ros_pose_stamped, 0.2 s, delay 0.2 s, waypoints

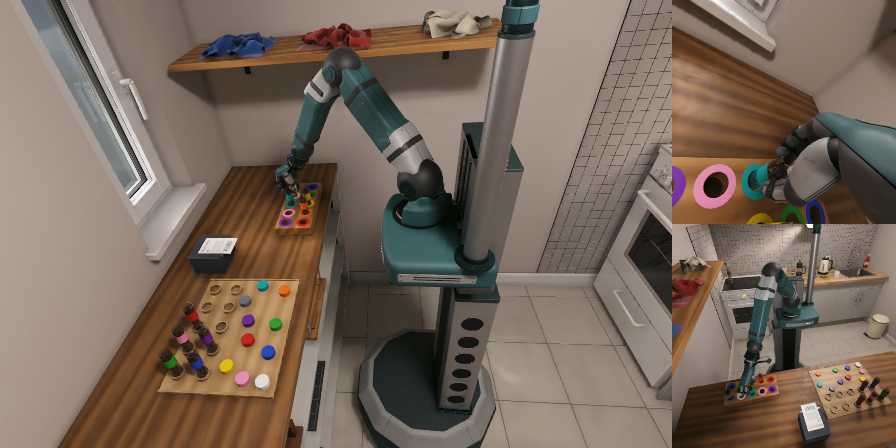R 529 -324 103, 0 0 -100, 81 -59 0, 35, tips 15 21 125, 22 71 125, 4 72 126. Base. Camera 118 817 870, 16 -76 -62, -99 -13 -10
pose: {position: {x: 0.5286, y: -0.3240, z: 0.1035}, orientation: {x: 0.892, y: 0.452, z: 0.001, w: 0.001}}
gripper: {position: 0.0350}
thumb: {thumb_x: 0.0155, thumb_y: 0.0212, thumb_z: 0.1246}
index: {index_x: 0.0216, index_y: 0.0710, index_z: 0.1255}
middle: {middle_x: 0.0039, middle_y: 0.0715, middle_z: 0.1259}
base: {forward: 0.0000, left: 0.0000, turn_left: 0.000}

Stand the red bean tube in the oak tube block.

pose: {position: {x: 0.5286, y: -0.3240, z: 0.1084}, orientation: {x: 0.893, y: 0.451, z: 0.002, w: 0.004}}
gripper: {position: 0.0377}
thumb: {thumb_x: 0.0156, thumb_y: 0.0206, thumb_z: 0.1247}
index: {index_x: 0.0216, index_y: 0.0729, index_z: 0.1255}
middle: {middle_x: 0.0039, middle_y: 0.0734, middle_z: 0.1259}
